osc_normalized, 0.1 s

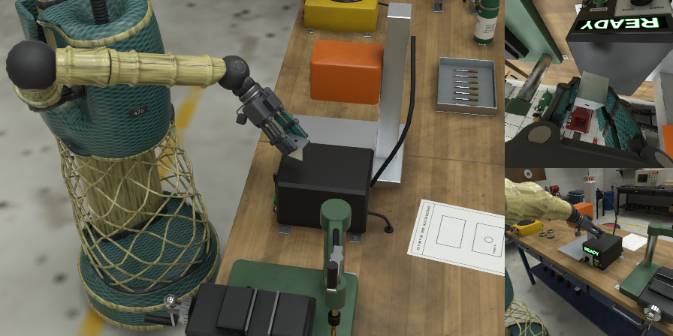R 730 199 253, 67 31 -67, -42 91 0, 40. Camera 1896 -610 1476, -63 37 -68, 55 84 -5

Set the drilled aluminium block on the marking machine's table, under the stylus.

[-0.151, 0.016, -0.013, -0.002, -0.006, 0.014, 0.47]
